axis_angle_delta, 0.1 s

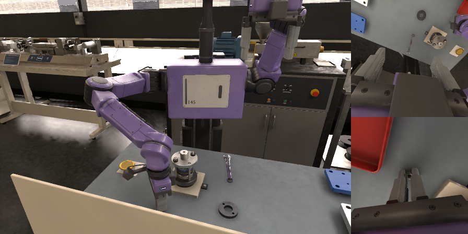R 542 -153 16, 0 0 -100, -93 -37 0, 12. L 490 121 465, 0 0 -100, 0 -100 0, 94. Base. Camera 1064 -57 557, -91 -7 -41, -7 100 -2

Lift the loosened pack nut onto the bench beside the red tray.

right position: -0.1 -0.1 -0.2; gripper: 0.0
left position: 0.0 0.0 0.0
base: 0.0 0.0 0.0
